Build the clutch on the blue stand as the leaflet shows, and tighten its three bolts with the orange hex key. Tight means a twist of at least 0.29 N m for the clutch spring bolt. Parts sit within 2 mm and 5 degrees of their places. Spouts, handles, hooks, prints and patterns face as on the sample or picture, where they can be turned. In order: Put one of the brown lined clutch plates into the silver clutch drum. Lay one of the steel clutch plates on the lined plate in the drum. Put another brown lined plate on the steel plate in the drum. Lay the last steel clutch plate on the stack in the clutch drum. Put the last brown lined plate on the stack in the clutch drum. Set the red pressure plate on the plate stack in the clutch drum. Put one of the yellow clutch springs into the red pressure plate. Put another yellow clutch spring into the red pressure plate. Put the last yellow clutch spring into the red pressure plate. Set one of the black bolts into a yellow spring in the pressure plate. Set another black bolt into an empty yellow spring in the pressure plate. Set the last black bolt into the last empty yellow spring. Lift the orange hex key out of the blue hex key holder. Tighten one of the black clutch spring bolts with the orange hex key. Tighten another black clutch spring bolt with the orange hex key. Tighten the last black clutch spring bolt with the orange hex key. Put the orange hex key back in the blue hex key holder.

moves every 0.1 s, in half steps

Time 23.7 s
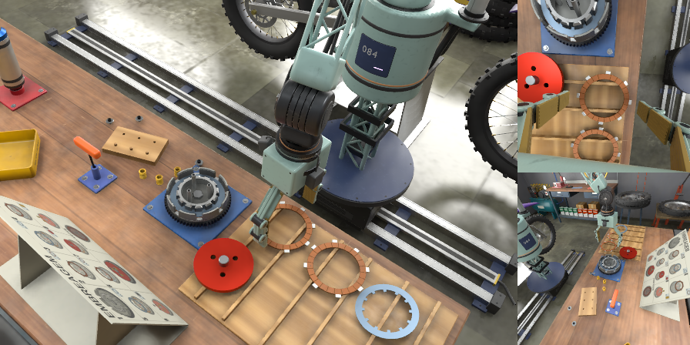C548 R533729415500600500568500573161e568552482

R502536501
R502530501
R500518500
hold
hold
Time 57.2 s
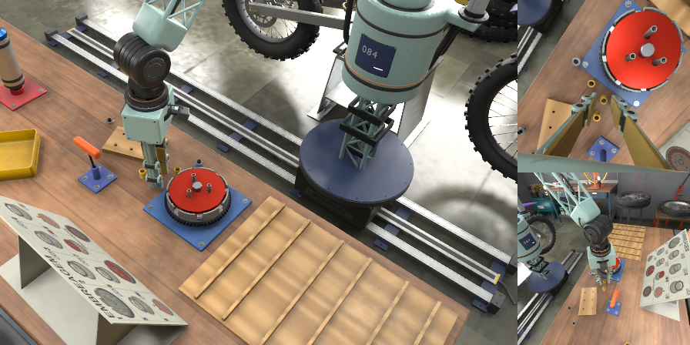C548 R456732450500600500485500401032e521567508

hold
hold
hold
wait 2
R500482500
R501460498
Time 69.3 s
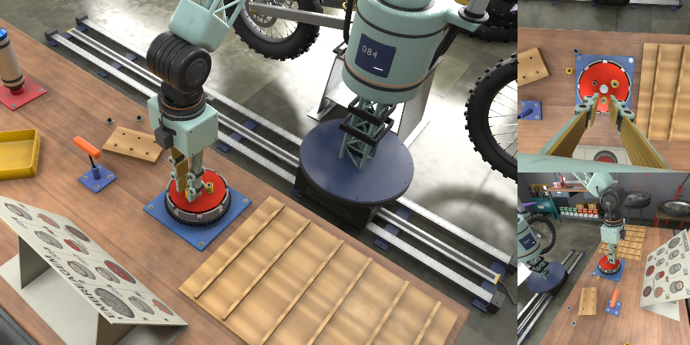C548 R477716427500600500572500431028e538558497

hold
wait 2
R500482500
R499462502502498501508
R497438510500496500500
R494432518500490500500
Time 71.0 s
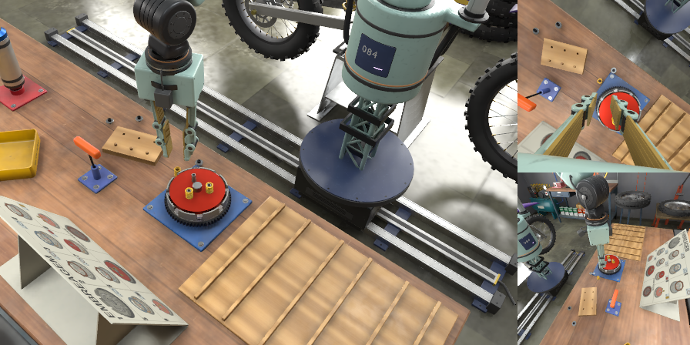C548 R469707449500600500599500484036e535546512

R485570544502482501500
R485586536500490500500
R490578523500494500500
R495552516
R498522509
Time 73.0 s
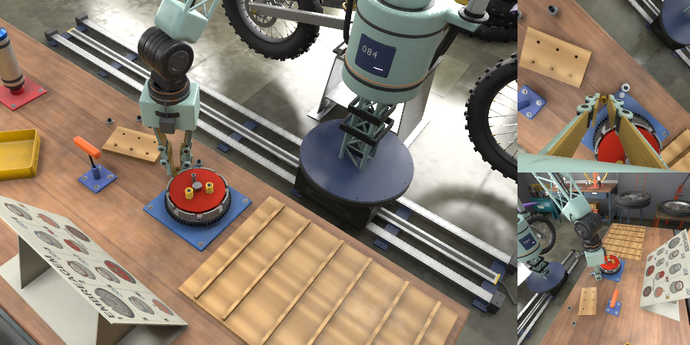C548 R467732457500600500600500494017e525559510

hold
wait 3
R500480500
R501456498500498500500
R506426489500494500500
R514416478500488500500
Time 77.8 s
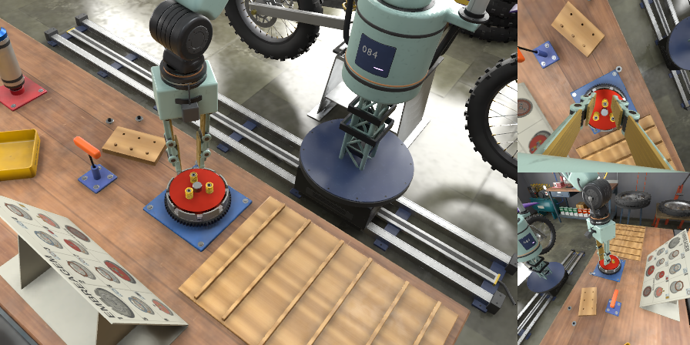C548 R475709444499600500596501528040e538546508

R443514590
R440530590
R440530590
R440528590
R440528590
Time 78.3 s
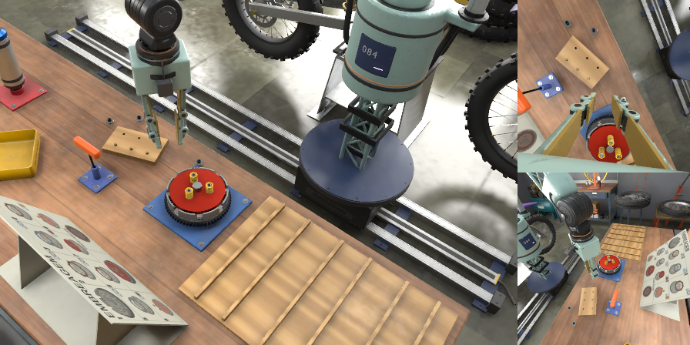C548 R460714468501600499596500528040e526547521

R438526589
R440526590
R440528590
R440530593
R440530590
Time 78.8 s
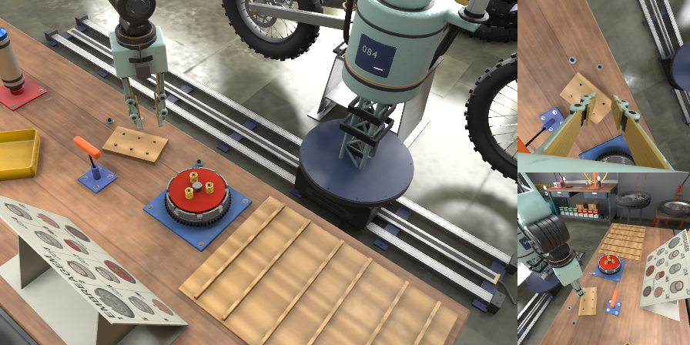C548 R444721491501600499596499528040e514551533

R442530584
R455524566
R470518547
R486508522
R495502506
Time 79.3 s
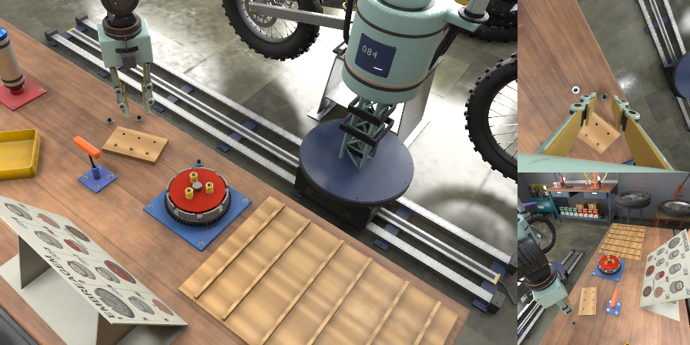C548 R434727506501600499596500528040e506556542

hold
hold
R502514501
R502528501
R502536501
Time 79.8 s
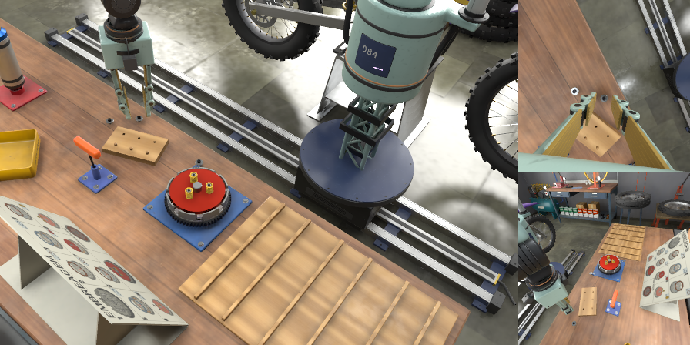C548 R435730506500600500596500528040e505557541

R501532498
R501518498
R500508500
hold
R500498500500500500474
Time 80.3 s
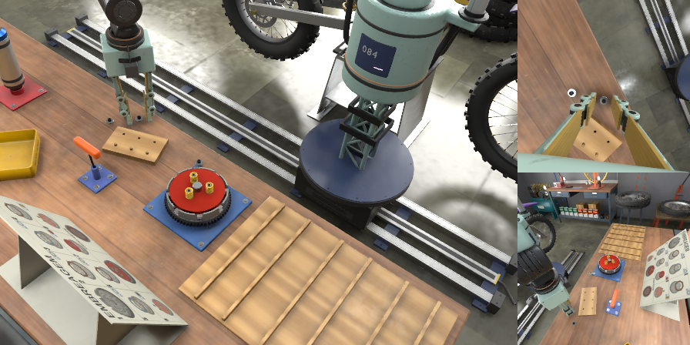C548 R435734506500600500596500528040e504560541

hold
R500500500
hold
hold
hold
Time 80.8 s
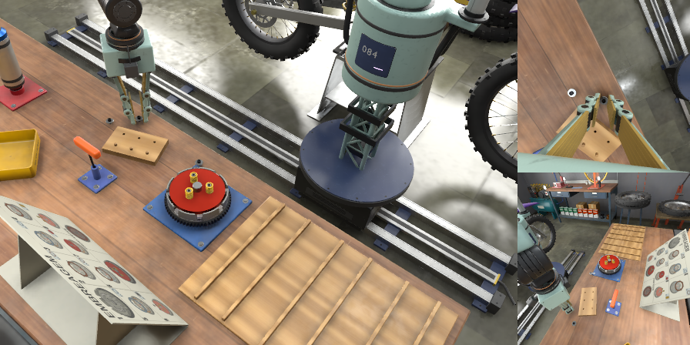C548 R435734506500600500596500528019e504560540

hold
hold
R500480500
R504460495
R519440474
R537440450
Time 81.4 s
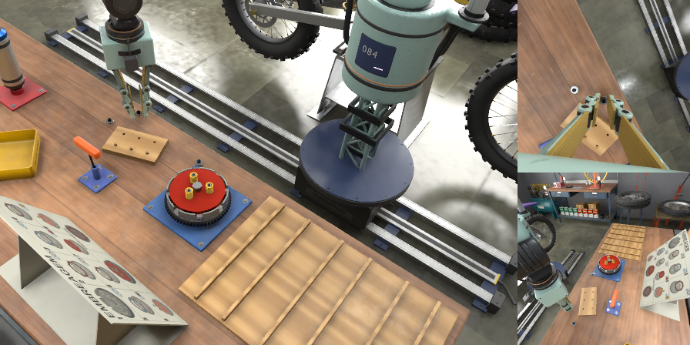C548 R436727505500600499596501528019e507555541

R552450427
R560468417
R564480411
R566482409
R564478411
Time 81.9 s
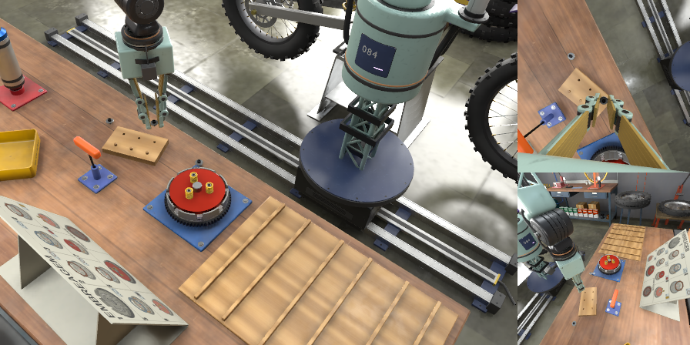C548 R451718484499600501596501528019e519548529

R563480410
R564478411
R564480411
R564480411
R564480411
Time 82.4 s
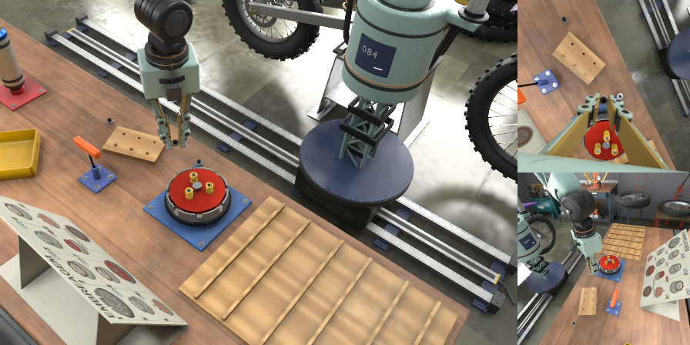C548 R468712461499600501596500528019e531546516

R564480411
R564482411
R564486411
R562494414
R549504432
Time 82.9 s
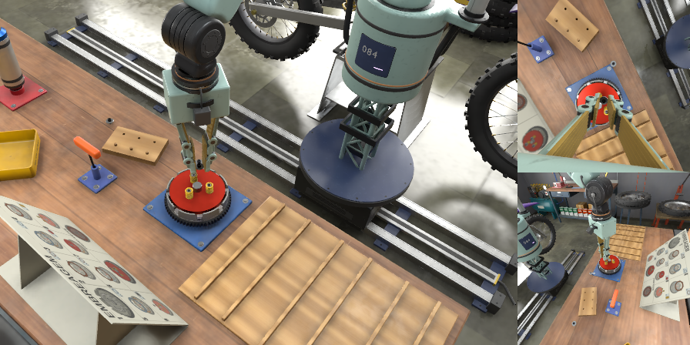C548 R484708438500600501596500528019e543546504

R533510452
R517510478
hold
hold
hold
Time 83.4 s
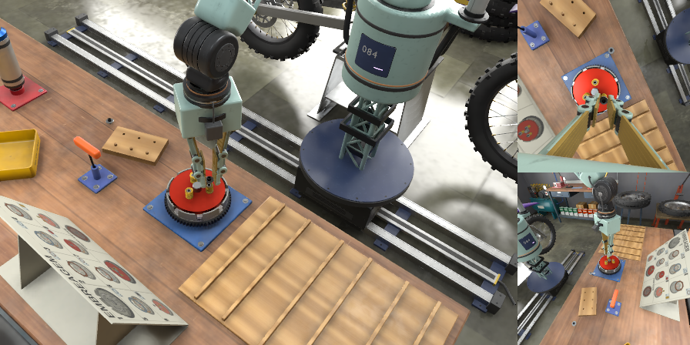C548 R489710431500600500596500528019e545548500

hold
R500504500
R498510499
R498514499
R500514500
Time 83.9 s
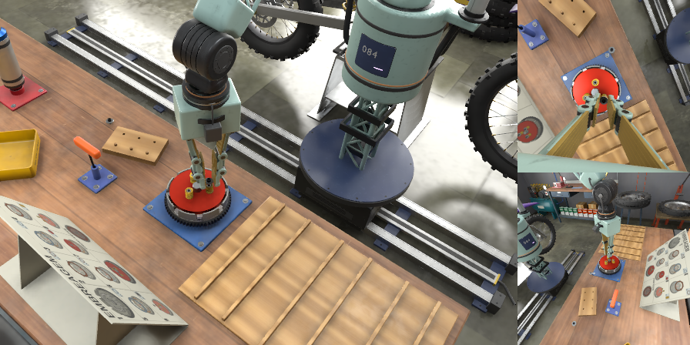C548 R488712431500600500596500528019e545549500

R500512500
R500510500
R500506500499500502500
R500500500500500500500
R500500500500500500500
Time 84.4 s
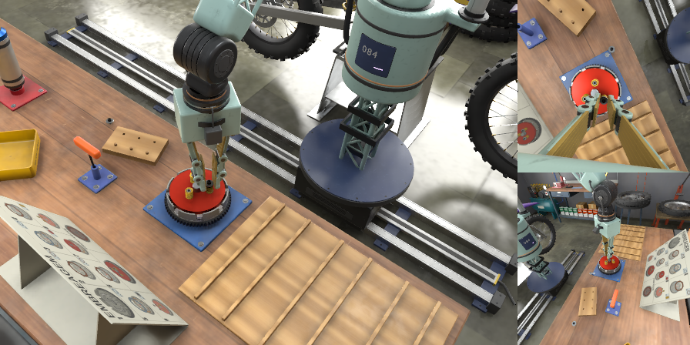C548 R489713431500600500596500528019e544550499

hold
hold
hold
hold
R500500500500500500513
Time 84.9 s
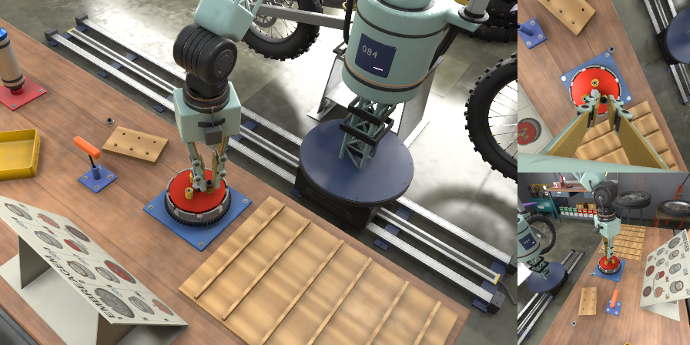C548 R489713431500600500596500528019e544550499

hold
hold
hold
hold
hold
R500480500
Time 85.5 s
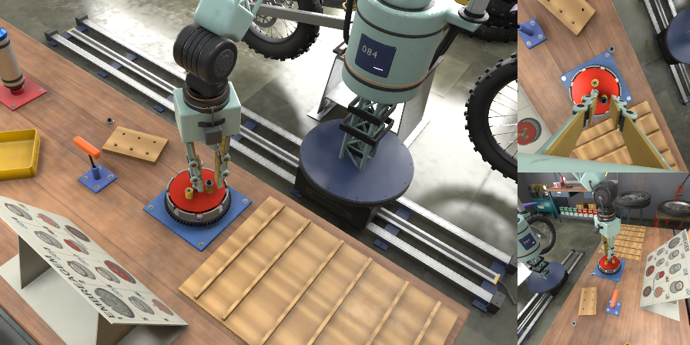C548 R489713431500600500596500528032e544550499

R495462504500500500508
R476450522
R454460545
R435484564
R426510572
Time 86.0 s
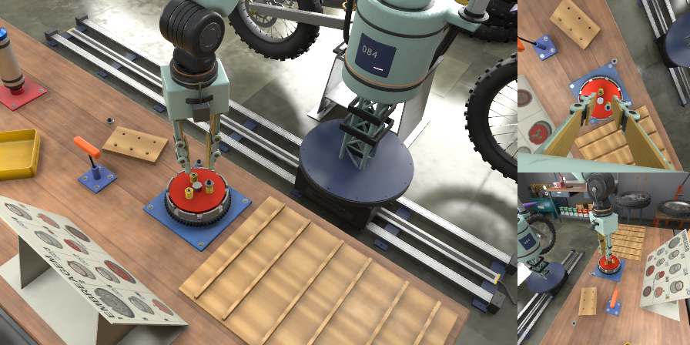C548 R481704439500600500596500528040e542544507

R421528576
R420528577
R420524577
R421524576
R421524576
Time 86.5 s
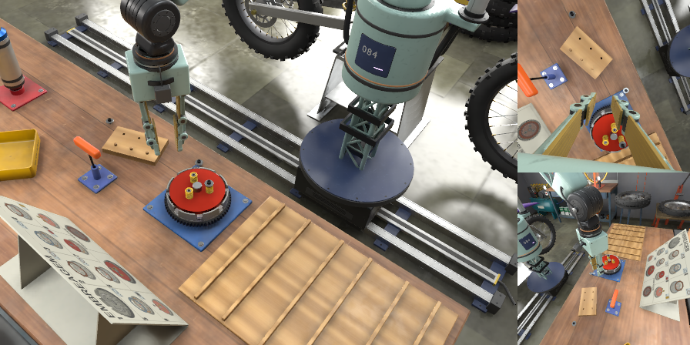C548 R460711459501600500596499528040e527549517

R421524576
R421526576
R422526574
R421524576
R422526577
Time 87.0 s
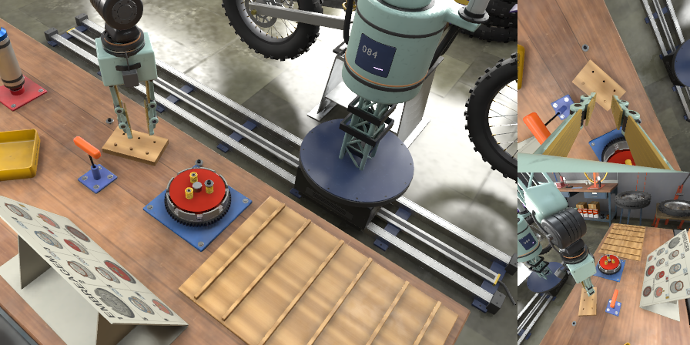C548 R440718478501600500596499528040e514556527

R422524577
R424526575
R422530574
R424528571
R440524557
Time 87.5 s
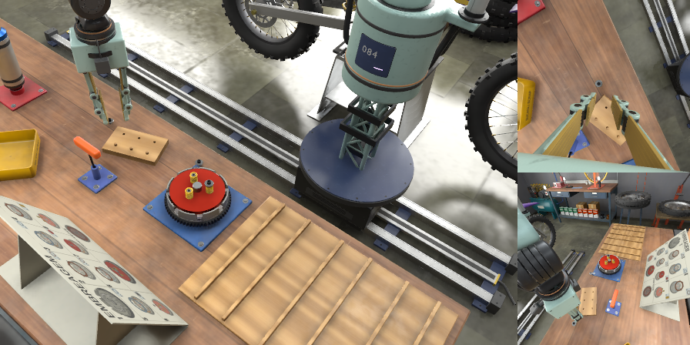C548 R420724498502600500596499528040e501566539

R458518539
R481510518
hold
R501498498
hold
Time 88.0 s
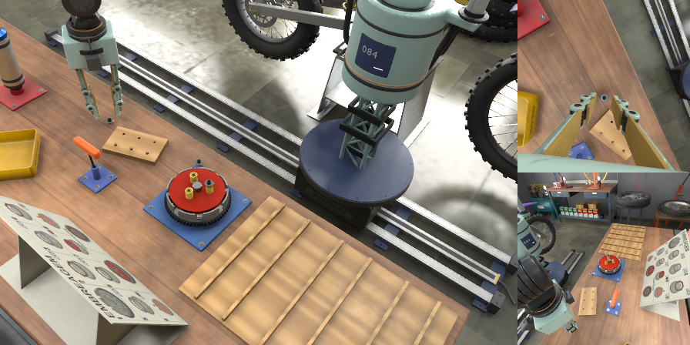C548 R415727503501600500596499528040e498569542

R500502500
R503514500
R503528500
R503534500
R501532498
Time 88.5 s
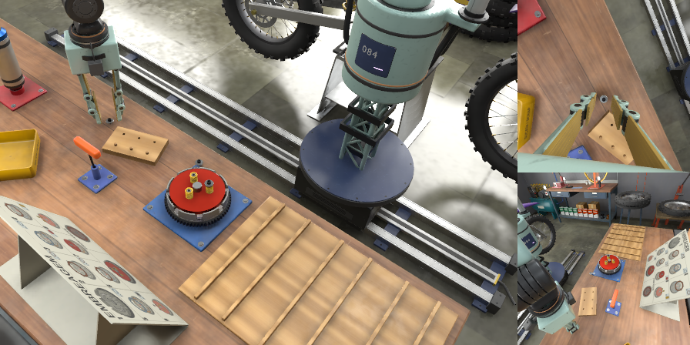C548 R415731503500600500596500528040e497571541

R503518500
R500508500
hold
R500500500500500500474
hold
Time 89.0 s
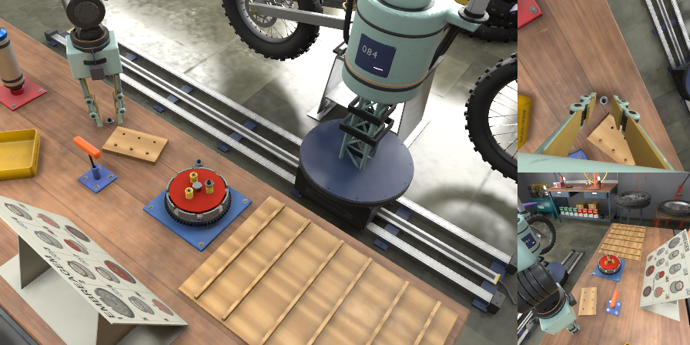C548 R415734503500600500596500528040e496572541

hold
hold
hold
hold
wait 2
R500480500
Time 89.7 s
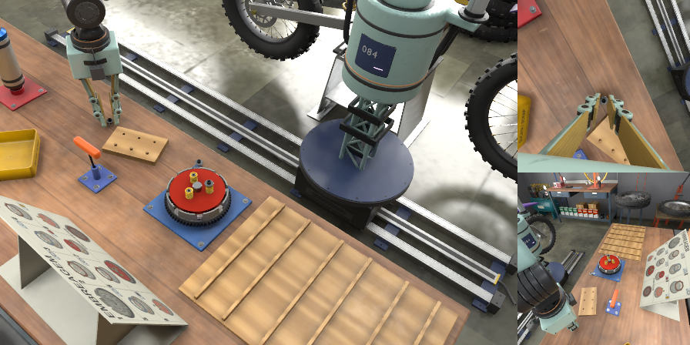C548 R415734503500600500596500528019e496572541

R504458495
R523438472
R545440446
R564454425
R569468414
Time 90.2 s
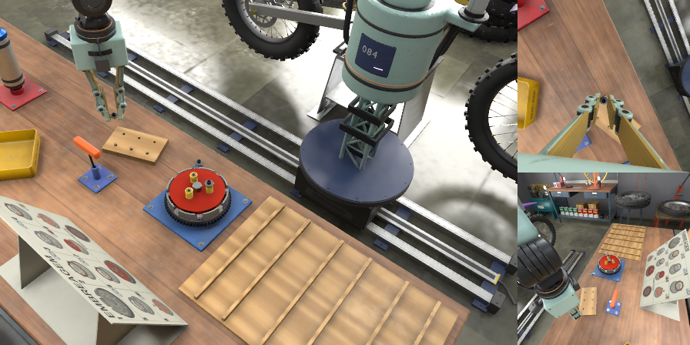C548 R423721493499600500596501528019e504562536

R574482411
R573480410
R574480411
R574480411
R574482411
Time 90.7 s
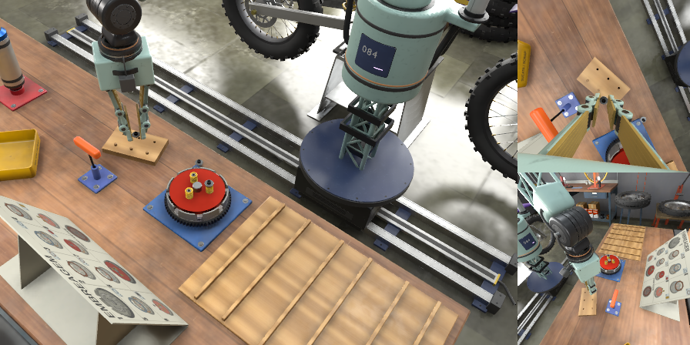C548 R442716470499600501596500528019e517556522

R572480411
R572480411
R573480412
R574480411
R574482411
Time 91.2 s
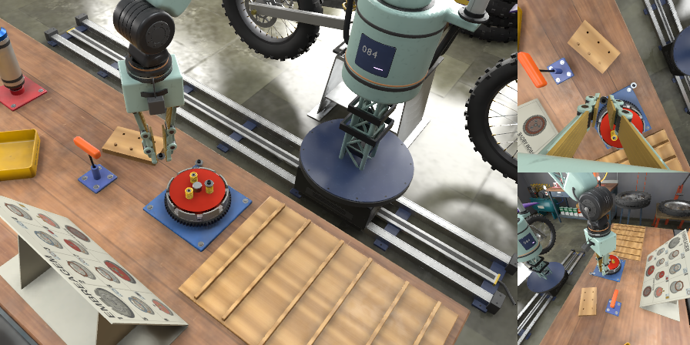C548 R461711447499600501596500528019e529553510

R574486411
R570492413
R557502430
R539510452
R520508477
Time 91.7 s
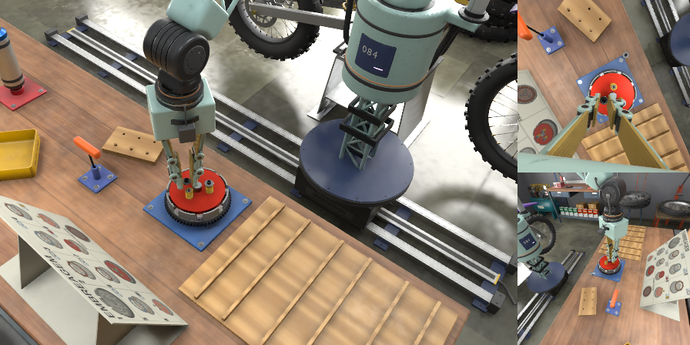C548 R477710428499600501596500528019e539555499

hold
R499498502
hold
hold
R500506500
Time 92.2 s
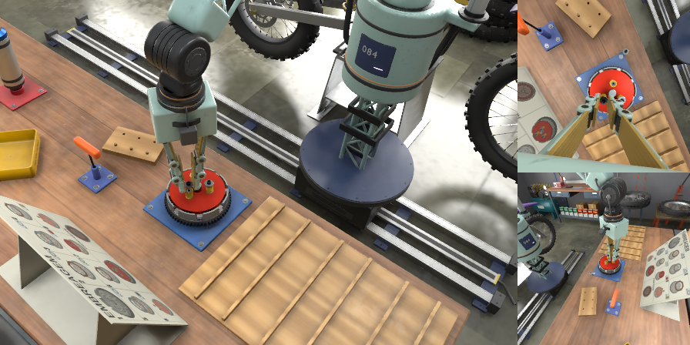C548 R477710427500600500596500528019e539555499

R500510500
R500512497
R498510499
R500512500
R500512500499500502500
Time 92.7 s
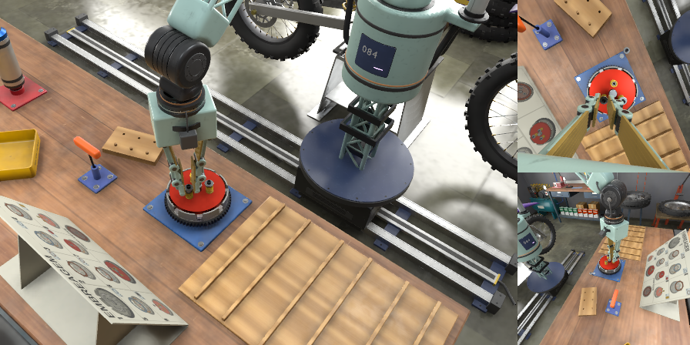C548 R477713427500600500596500528019e539557498

hold
R500500500500500500500
hold
hold
hold
hold
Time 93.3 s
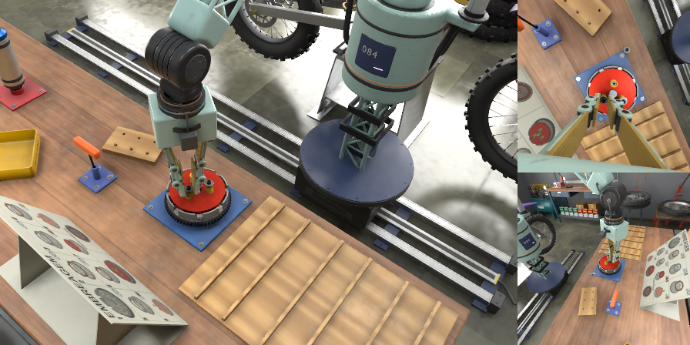C548 R477713427500600500596500528019e539557498

hold
R499500502500500500513
hold
hold
hold
hold
